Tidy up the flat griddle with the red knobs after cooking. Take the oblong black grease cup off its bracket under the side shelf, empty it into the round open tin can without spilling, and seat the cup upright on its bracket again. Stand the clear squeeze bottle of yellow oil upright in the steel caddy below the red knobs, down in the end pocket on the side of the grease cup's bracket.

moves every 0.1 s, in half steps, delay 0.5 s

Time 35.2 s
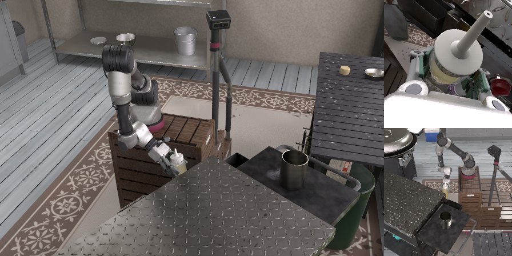C533 R485774582575555463462491408069

R507560497
R507558495
R507556495
R507556495
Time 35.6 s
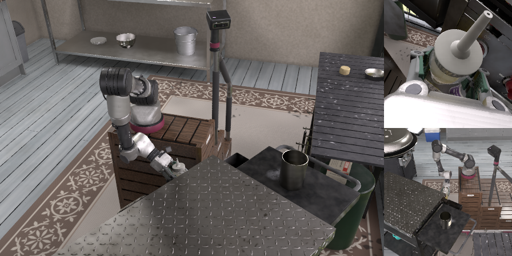C533 R487788580577552463462490408069

R507554495503500503500
R509546490508500510500
R513538489514500514500
R513530489516500515500
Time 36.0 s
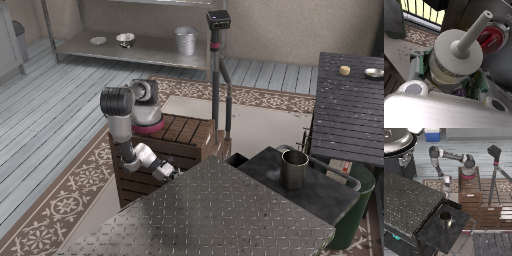C533 R488800579578551463462490408069

R511526489516500515500
R506520493514500514500
R504520499511500511500
R500516500505500507500
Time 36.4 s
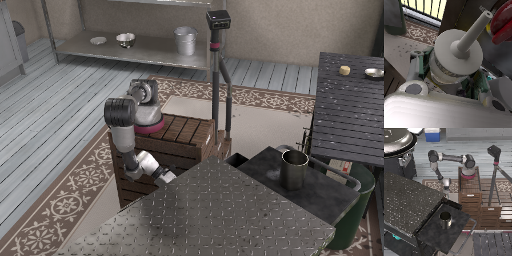C533 R490811577575555465462493408069

hold
hold
hold
R501510504499500503518
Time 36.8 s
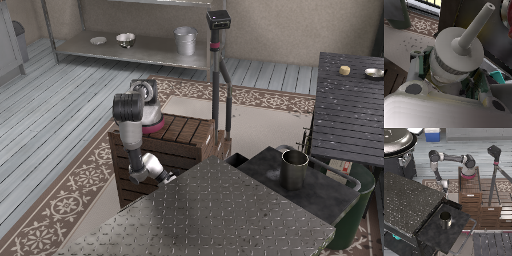C533 R492815575570566472463500407069

hold
hold
hold
hold
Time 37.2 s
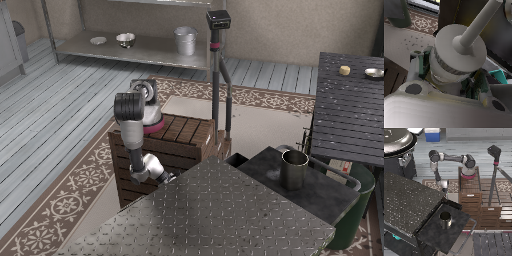C533 R492816575569567473463500407069

hold
R497498503
R480492510
R461482517
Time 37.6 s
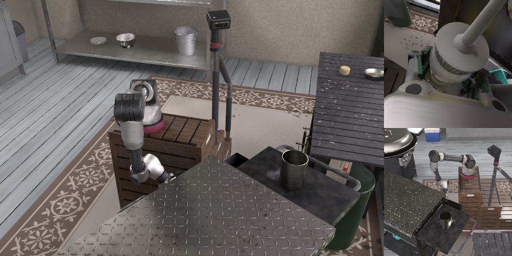C533 R492817575569567473463500407082

R445470523
R437456526
R436436529501500502500
R440418529
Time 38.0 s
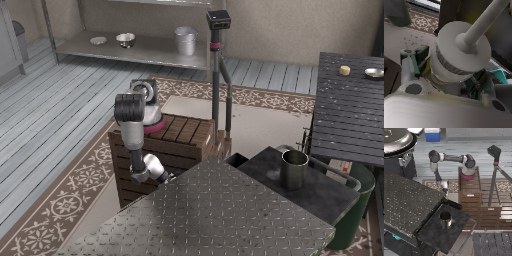C533 R492817575568568472463500407087

R454402526
R467396525
R475396524
R478402526
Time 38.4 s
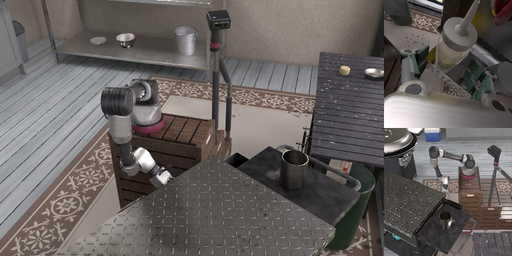C533 R480810580568568472463500407087

R483424522
R489448515
R494476507
R500492504
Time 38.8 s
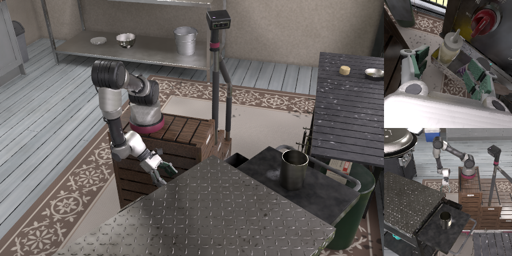C533 R471789585568568472463500407087

hold
hold
hold
hold
